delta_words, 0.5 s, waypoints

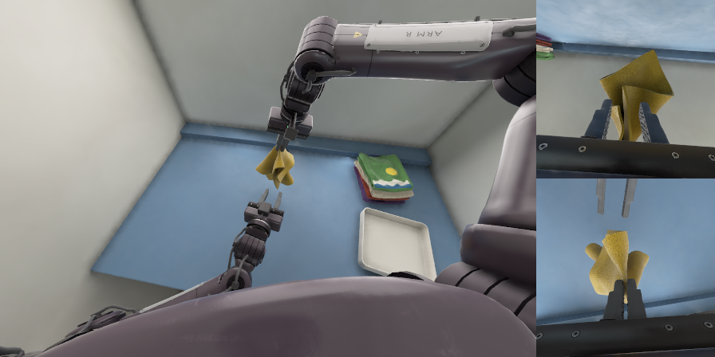R 38 387 408, -19 97 12, -98 -20 9, 4. L 17 521 316, 30 22 93, -95 0 31, 36. Base. Camera 689, 0 80 59, 100 0 0

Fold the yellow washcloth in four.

R right 0 open 1 L right 11 down 6 away 15 tipaway 1 ccw 2 B500500500
